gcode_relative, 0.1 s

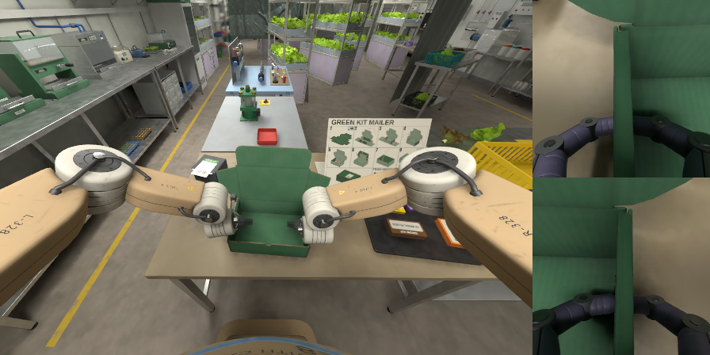R 451 -139 13, 55 -8 -83, -10 -100 3, 4, tips 0 -12 128, 0 9 130. L 469 110 10, 55 -2 -83, -6 -100 -2, 4, tips 0 13 130, 0 -7 131. Base. Head 0 44. Camera 100 0 597, 72 0 -70, 0 -100 0

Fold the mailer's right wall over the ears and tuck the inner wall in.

T1 G91 G1 X0.0 Y-1.0 Z-4.0 A0.0 B0.0 C0.0 S0.5
T1 M100 (thumb) 0.0 -0.3 1.1
T1 M100 (index) 0.0 1.4 2.1
T2 G91 G1 X0.0 Y0.0 Z0.0 A0.0 B0.0 C0.0 S0.0
